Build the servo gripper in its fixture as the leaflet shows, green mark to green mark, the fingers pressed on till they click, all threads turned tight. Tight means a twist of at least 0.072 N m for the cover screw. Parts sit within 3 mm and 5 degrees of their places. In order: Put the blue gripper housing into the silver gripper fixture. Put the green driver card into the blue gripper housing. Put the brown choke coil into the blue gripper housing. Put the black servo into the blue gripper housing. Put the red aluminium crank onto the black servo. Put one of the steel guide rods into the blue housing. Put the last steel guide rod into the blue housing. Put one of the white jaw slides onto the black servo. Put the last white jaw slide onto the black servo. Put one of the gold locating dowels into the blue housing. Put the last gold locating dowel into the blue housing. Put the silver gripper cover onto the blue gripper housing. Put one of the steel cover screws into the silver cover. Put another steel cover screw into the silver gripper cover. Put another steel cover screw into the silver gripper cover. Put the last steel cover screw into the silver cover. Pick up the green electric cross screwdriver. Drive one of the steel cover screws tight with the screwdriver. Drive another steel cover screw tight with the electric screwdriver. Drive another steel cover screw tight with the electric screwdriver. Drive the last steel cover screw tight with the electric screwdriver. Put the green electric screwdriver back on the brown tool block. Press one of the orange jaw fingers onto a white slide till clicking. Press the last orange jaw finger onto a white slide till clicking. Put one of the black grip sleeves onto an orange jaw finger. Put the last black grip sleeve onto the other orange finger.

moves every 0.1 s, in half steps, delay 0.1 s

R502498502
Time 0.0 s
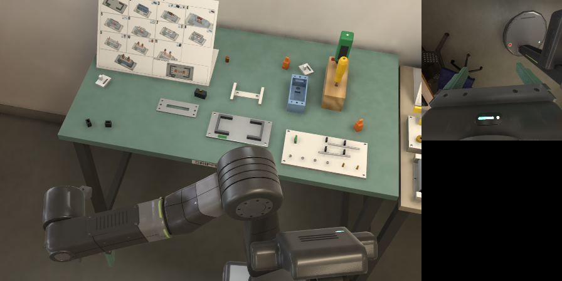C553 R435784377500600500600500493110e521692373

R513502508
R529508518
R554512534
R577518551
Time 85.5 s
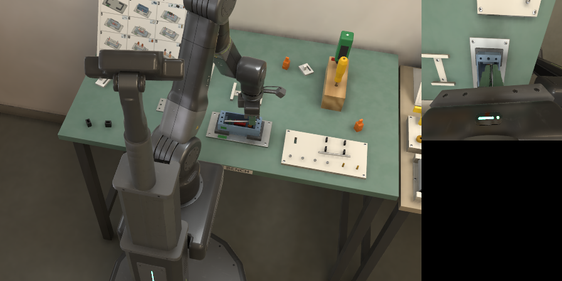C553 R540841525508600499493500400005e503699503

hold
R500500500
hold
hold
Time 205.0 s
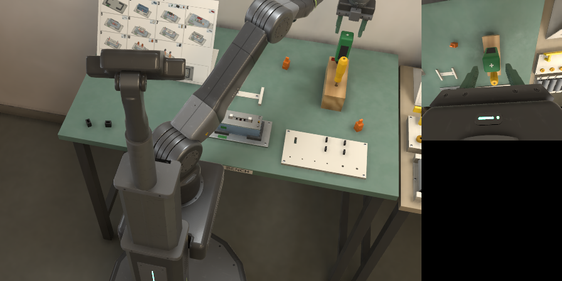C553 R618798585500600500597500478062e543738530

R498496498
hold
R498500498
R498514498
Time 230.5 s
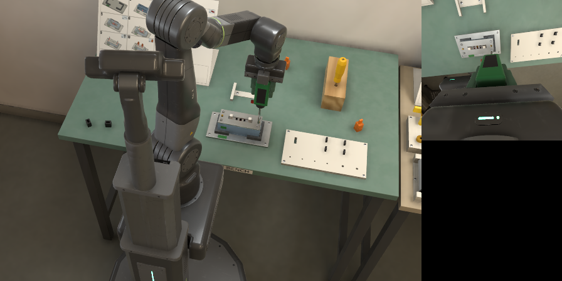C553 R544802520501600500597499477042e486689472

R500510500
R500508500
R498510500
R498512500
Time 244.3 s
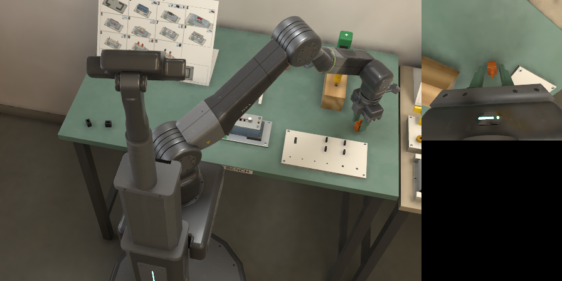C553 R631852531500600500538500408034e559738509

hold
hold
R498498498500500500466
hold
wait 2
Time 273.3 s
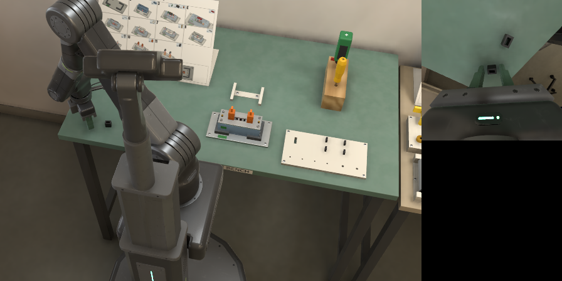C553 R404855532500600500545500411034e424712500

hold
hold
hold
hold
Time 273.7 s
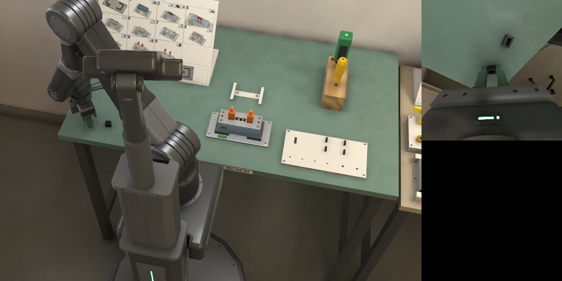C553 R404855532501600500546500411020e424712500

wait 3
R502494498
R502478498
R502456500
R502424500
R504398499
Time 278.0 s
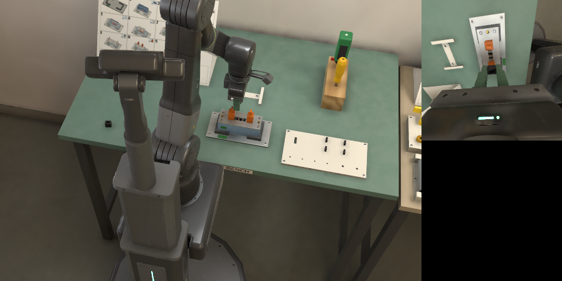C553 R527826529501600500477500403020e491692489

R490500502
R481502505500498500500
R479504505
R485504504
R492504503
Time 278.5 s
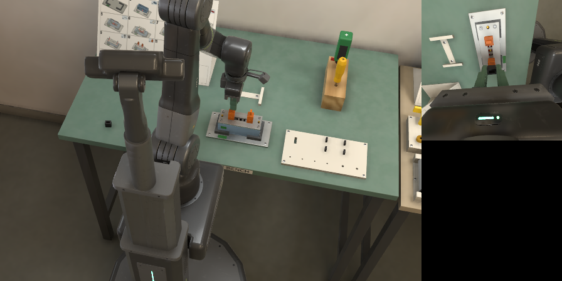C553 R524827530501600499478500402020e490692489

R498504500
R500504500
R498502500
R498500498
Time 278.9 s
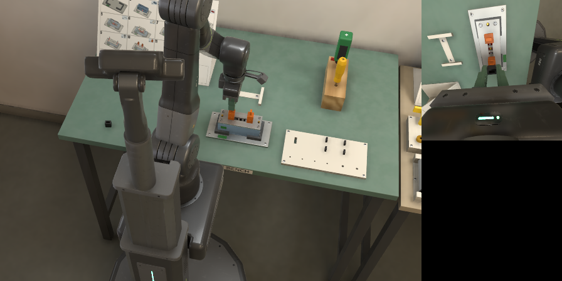C553 R523828530501600499478500402020e490692490

hold
R500500498
R502502498
R502502500
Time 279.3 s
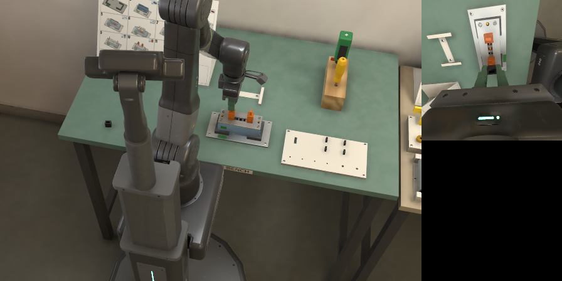C553 R523828530501600500478500402020e490692490

R500504500
R498508500
R498514500
R500518500
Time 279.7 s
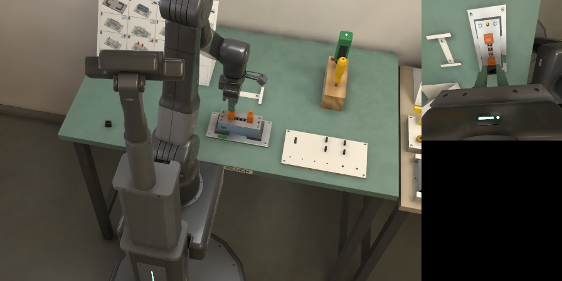C553 R523829530501600500478500402020e491693492

R500518498
R500512498
hold
hold
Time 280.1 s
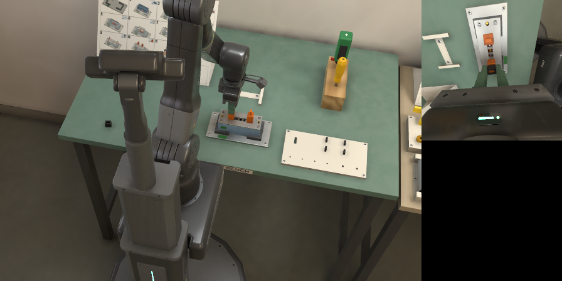C553 R523832530501600500478500402020e492694495

R500500500500500500510
R500500500500500500507
hold
hold
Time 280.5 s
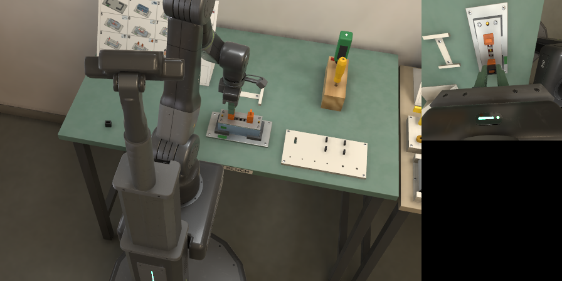C553 R523832530501600500478500402020e492694495

hold
R498500498
R498498498
R500486498
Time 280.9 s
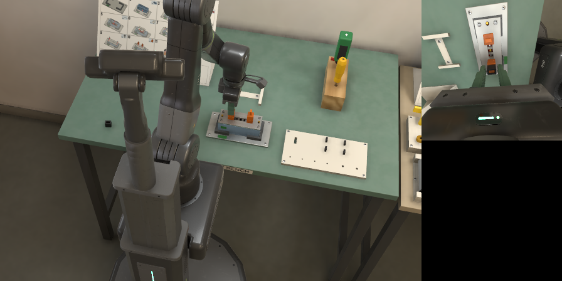C553 R523832530501600500478500402027e492694495

R500476500
R500472498
R500476500
R500486500
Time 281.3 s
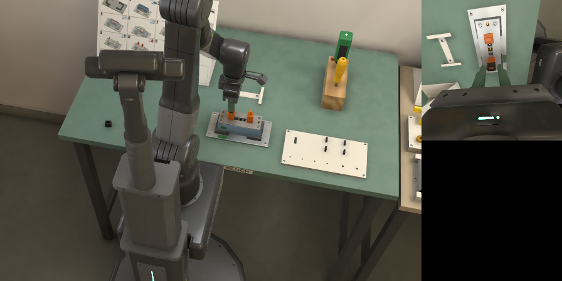C553 R523827530501600500478500402027e490692490

hold
hold
R480504499500490500508
R457508499500480500500
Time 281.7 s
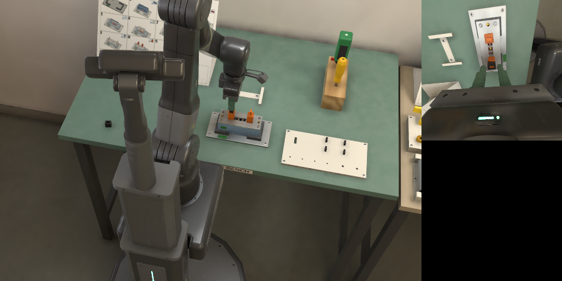C553 R522827530501600500481500402027e489692489

R431514499500466500500
R409520498500452500500
R391524499500444500500
R382524498500440502500
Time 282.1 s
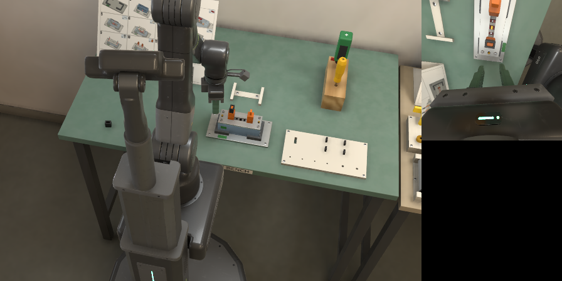C553 R504831530502600500513499401035e483692490

R380524499500440502500
R382526498500440502500
R382526498500440502500
R380526499498440502500
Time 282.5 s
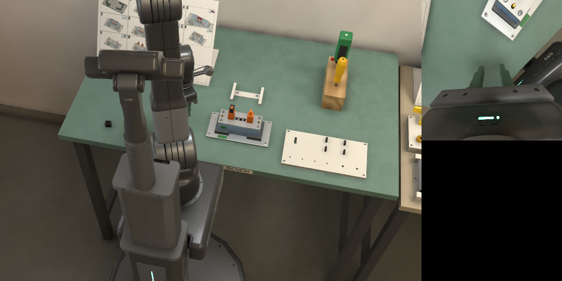C553 R478836530502600500555499416035e471693494

R380526499498438502500
R380526499499438504500
R382524498501440504500
R382524498500440502500
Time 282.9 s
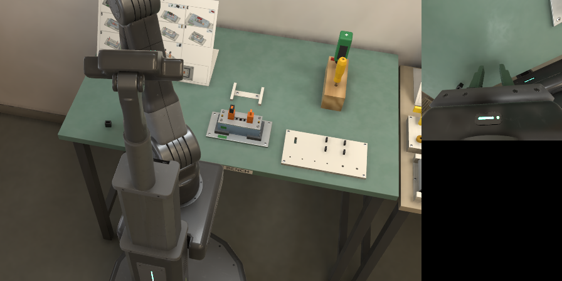C553 R453842530502600500586499449035e456697498

R383524500498440502500
R387524500498442502500
R401522499498450502500
R419518499498458502500
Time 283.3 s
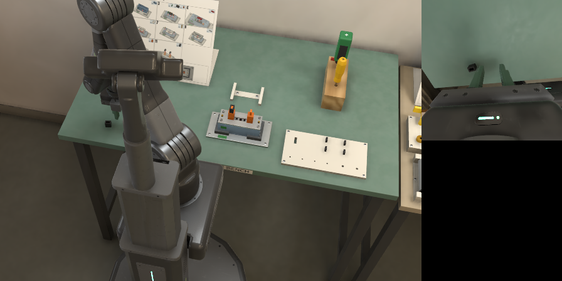C553 R429847530502600500599498488035e440702499

R443512501500470502500
R464506502500480502500
R482502501
hold
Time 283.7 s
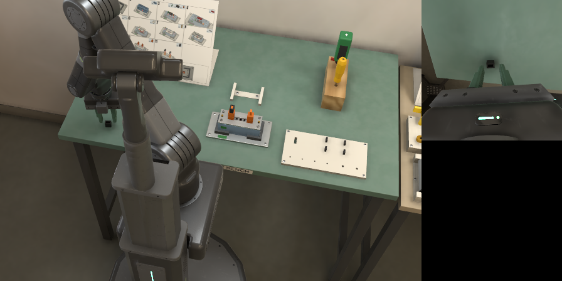C553 R420849530501600500600499504035e435705499

R502500498
hold
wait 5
R504498499
hold
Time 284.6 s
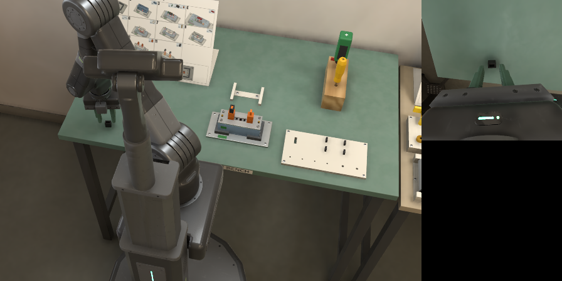C553 R420849530501600500600499504035e435705499

hold
hold
R500512502500504500500
R501526504500508502500
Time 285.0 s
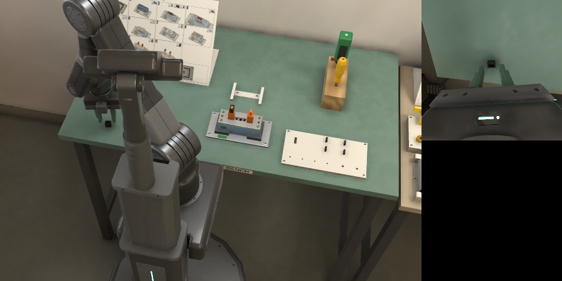C553 R420850530501600500600499503035e434705499

R501530504
R502522502
R502512500
hold
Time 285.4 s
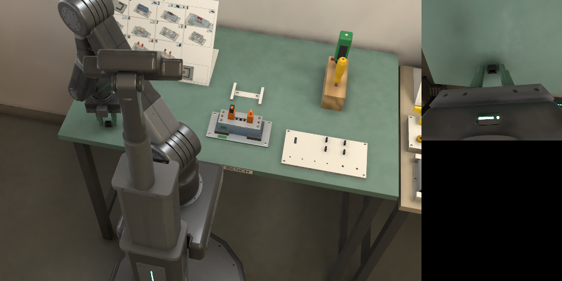C553 R420855531500600500600500501035e431709503

hold
hold
R502500498500500500466
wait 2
R502498500
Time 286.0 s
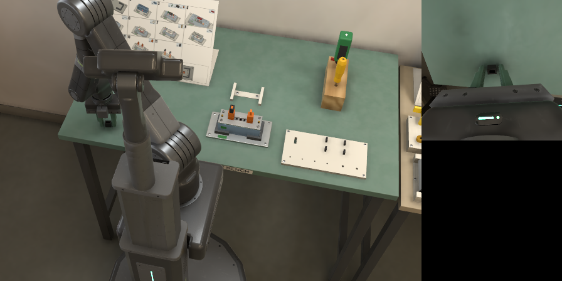C553 R420855531500600500600500501019e430709503

hold
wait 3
R502488500
R502470500
R502440500
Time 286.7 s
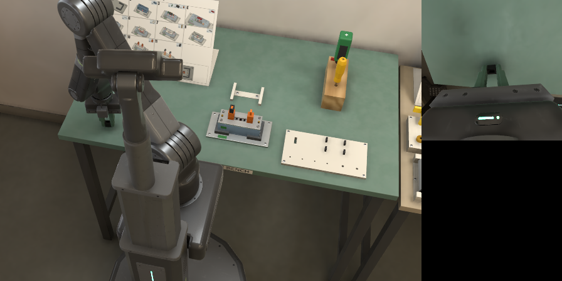C553 R420853531500600500600500501020e433707501

R502410500
R510392498500504500500
R528386498500512500500
R558402497500524498500
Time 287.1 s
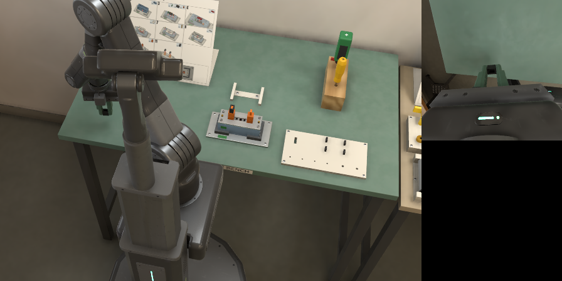C553 R422834531500600500600500498020e451695487

R590432496500538498500
R615464496500546500500
R625486497500550500500
R629498496500554498500
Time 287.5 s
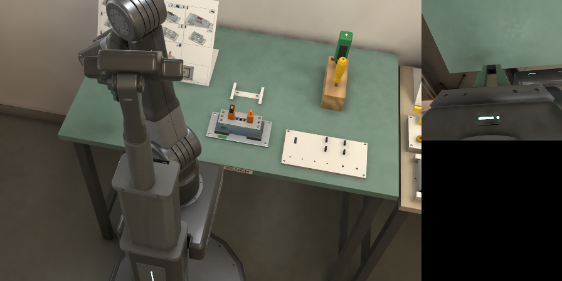C553 R441821530499600500596501471020e469690477

R629502496500554498500
R629500496500552498500
R629500496500552498500
R629500496499554496500
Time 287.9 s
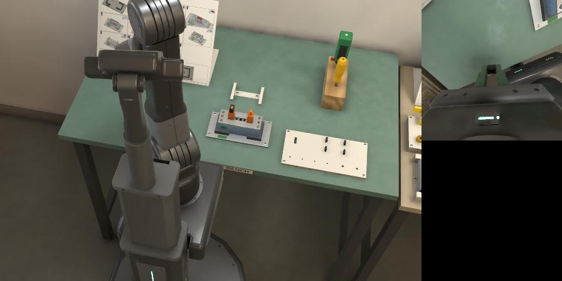C553 R469821529499600500577501436020e477689472

R629502496499554496500
R629502494501552496500
R629500494501552496500
R629500496500552498500
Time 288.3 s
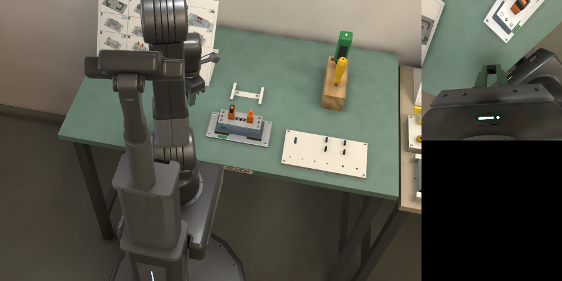C553 R496821528499600501547501412020e481689474

R629500496500554498500
R629502496499554496500
R627502496497552496500
R617506496498548498500
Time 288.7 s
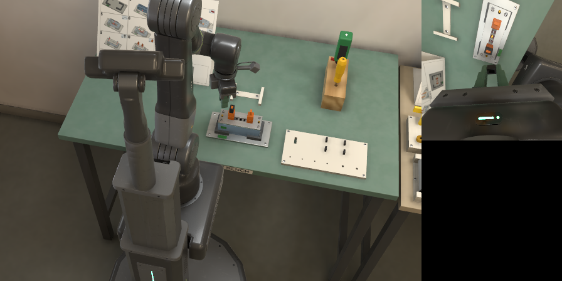C553 R523821527500600501510501400020e488690482

R601512496500540498500
R574520496500530498500
R542524497500518498500
R518522499500508498500
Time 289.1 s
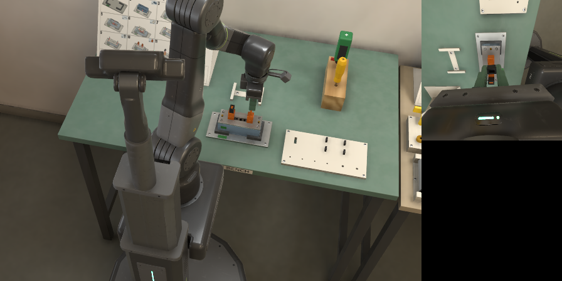C553 R542824526500600500483500401020e497693490

hold
hold
hold
R500500500
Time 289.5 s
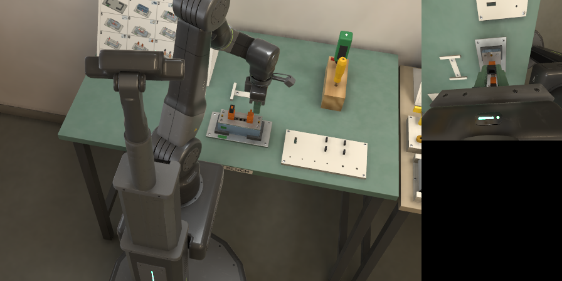C553 R543826526500600500481500402020e498694491

hold
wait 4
R496500499
hold
hold
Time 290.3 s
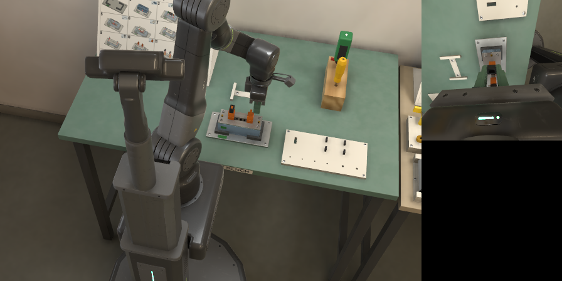C553 R543826526500600500481500402020e498694491

hold
R488498502
R478500503
R478502503
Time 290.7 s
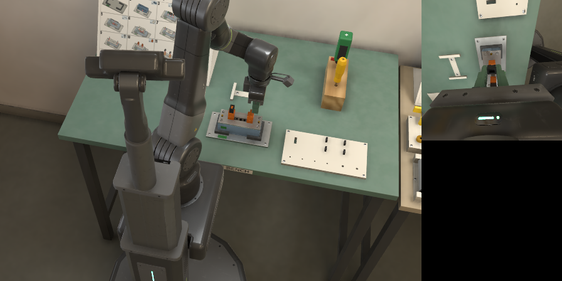C553 R540826526501600500481500402020e497693491

R484504502
R490506502
R496506501
hold
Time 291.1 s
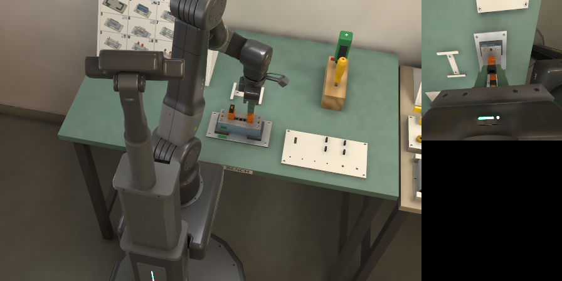C553 R538827527500600500481500402020e497693492

R498502500
hold
R497500496
R499500496
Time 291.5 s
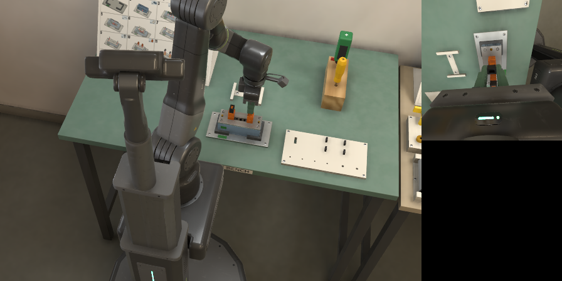C553 R538828527500600500481500402020e497694492

hold
R500502500
R500504500
R498510500
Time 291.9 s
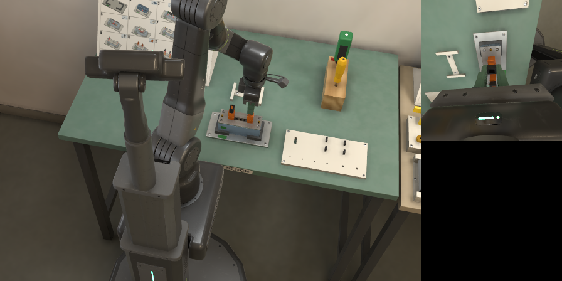C553 R538828527500600500481500402020e497694492

R498514500
R498518500
R500516500
R500510498
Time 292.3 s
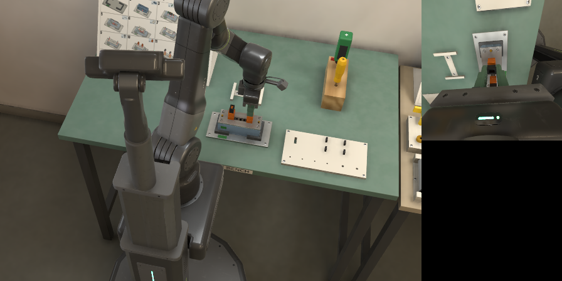C553 R538832527500600500481500402020e499695495

hold
hold
hold
hold
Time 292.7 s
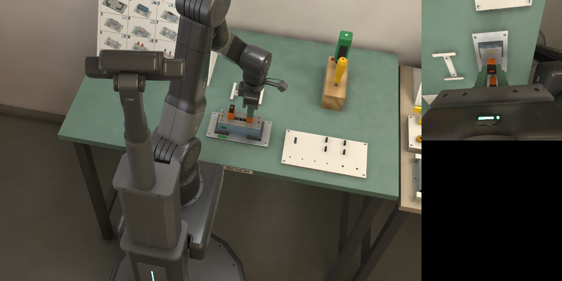C553 R538832527500600500481500402020e500695496

R498500500500500500510
R498500500500500500507
hold
hold
hold
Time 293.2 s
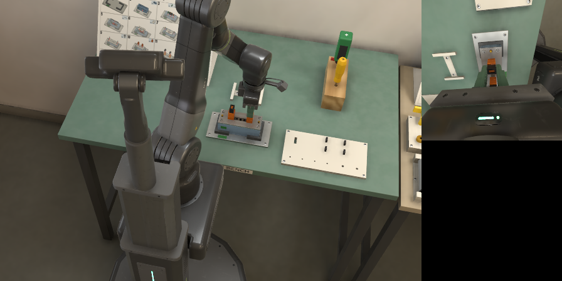C553 R538832527500600500481500402026e500695496

hold
R500492498
R500480498
R500472500
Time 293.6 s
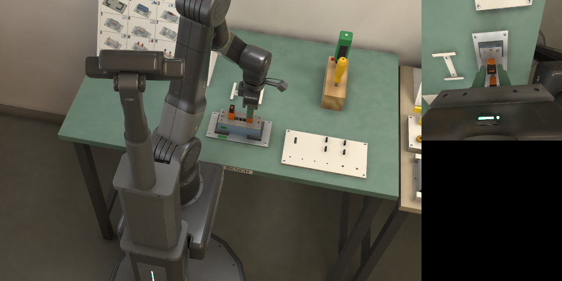C553 R538831527500600500481500402027e499694494

R498474500
R498482500
hold
R500498498
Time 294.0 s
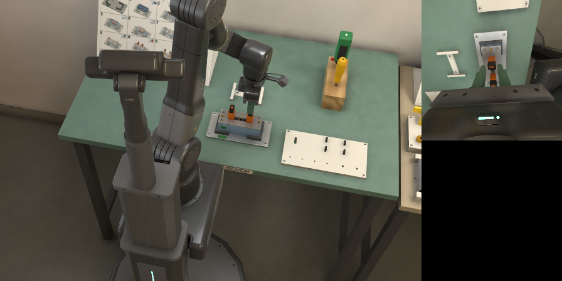C553 R538827527500600500481500402027e497693491

hold
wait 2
R498484500500500500540
R498468500500500500540
R498448498500500500540
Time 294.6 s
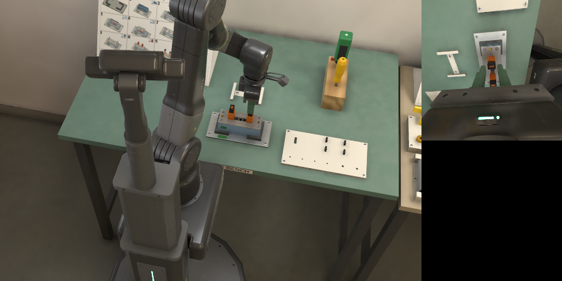C553 R538824527500600500481500402027e495692488

R500436498500500500540
R500434498500500500529
R498442498
R498458500
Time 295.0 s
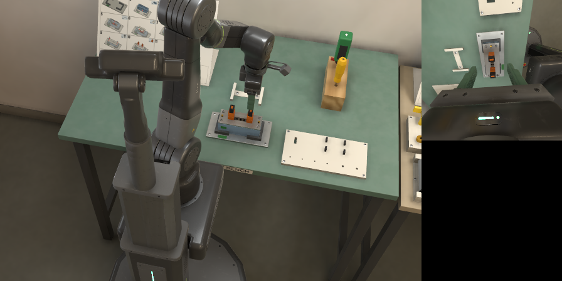C553 R538811527500600500481500402070e489690478

R500474500
R500486502
hold
hold
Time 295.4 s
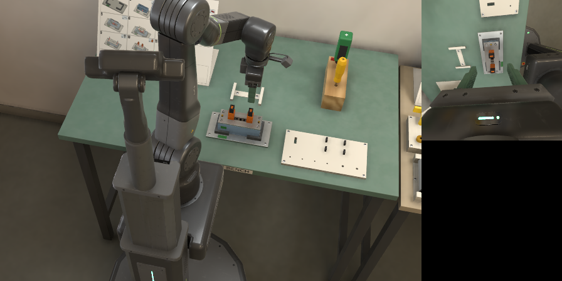C553 R538806527500600500481500402070e487689476

hold
hold
hold
hold
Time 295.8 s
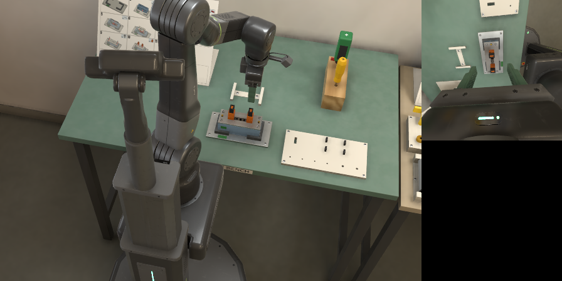C553 R538806527500600500481500402070e487690476

hold
hold
hold
hold
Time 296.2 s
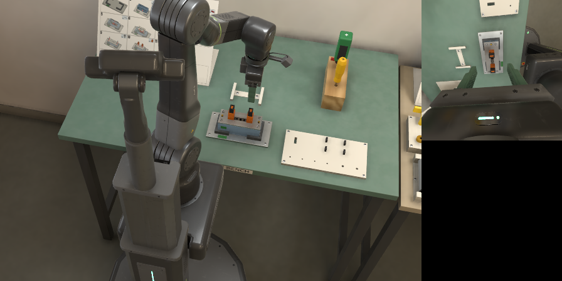C553 R538806527500600500481500402070e487690476

done
